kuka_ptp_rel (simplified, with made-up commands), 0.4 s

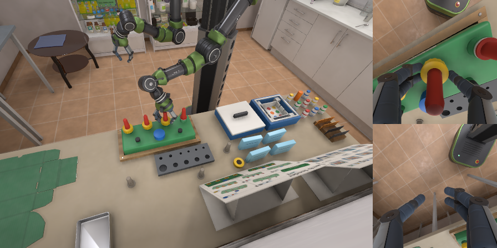R joints 20 -7 128 -29 -92 -141, 397 -391 212, 0 0 -100, -37 93 0, 37, tips 0 -28 146, 12 27 147, -12 26 147. L joints -25 34 52 -33 -111 -56, 597 48 95, 0 0 -100, -25 97 0, 47, tips 0 33 146, 12 -32 147, -12 -31 146. Torso joints 773. Base. Camera 1076 426 814, -56 -29 -78, -51 86 4

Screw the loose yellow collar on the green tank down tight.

R: GRIP(37.6)
L: PTP_REL {A1 0.00, A2 0.05, A3 -0.11, A4 0.01, A5 0.04, A6 0.03}
L: GRIP(28.8)
L: SET_thumb({thumb_x 0.0, thumb_y -16.8, thumb_z -4.9})
L: SET_index({index_x 0.0, index_y 13.7, index_z -3.2})
L: SET_middle({middle_x 0.0, middle_y 13.2, middle_z -3.3})
